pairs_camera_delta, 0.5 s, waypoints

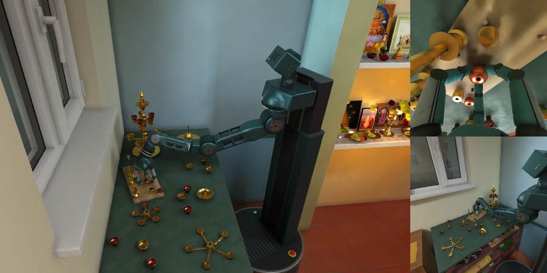R -306 227 1521, -3 86 52, 79 -30 53, 31, tips 0 -23 152, 20 12 152, -21 12 152. Base. Camera 1019, 3 -86 -51

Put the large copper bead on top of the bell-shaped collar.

position x=+3 y=-82 z=-38 rotation rx=+0.0 ry=+0.0 rz=+0.1 grip=-15 thumb thumb_x=+0 thumb_y=+11 thumb_z=-4 index index_x=-15 index_y=-9 index_z=-7 middle middle_x=+15 middle_y=-9 middle_z=-7 | base forward=+0 left=+0 turn_left=+0.0
